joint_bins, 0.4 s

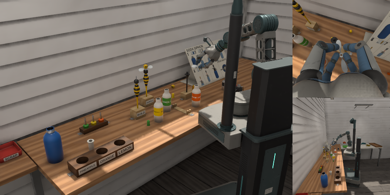R joints 87 -81 5 118 -31 18 111, 525 -44 240, 55 44 -71, 5 -87 -50, 23, tips 0 -21 158, 21 0 157, 0 21 157, -21 0 158. Torso joints 578. Base. Camera -1090 977 859, 85 -34 -41, -38 -92 -3

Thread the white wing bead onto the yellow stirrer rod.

101 122 117 113 114 152 139 32 128 128 128 128 128 128 128 128 128 128 128 128 128 128 128 128
